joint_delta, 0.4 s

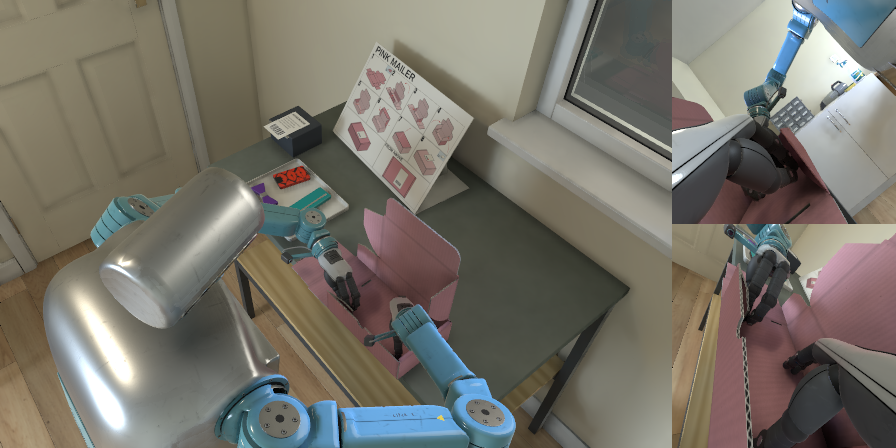R joints 84 35 -106 102 49 -35 36, 487 -57 15, 2 2 -100, 63 78 3, 96, tips 15 -11 122, 21 102 125, 4 105 125. L joints 49 36 -64 76 140 -59 -98, 436 55 29, -11 -66 -74, 3 74 -67, 0, tips 15 -41 124, 22 -51 125, 4 -49 125. Torso joints 284. Base. Camera -59 -551 1173, 41 54 -74, 79 -61 0

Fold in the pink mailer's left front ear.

R495496493490505503494489t499506501i500501500m501491502 L501504506494500496493501t500498499i500502499m500500500 B500500500
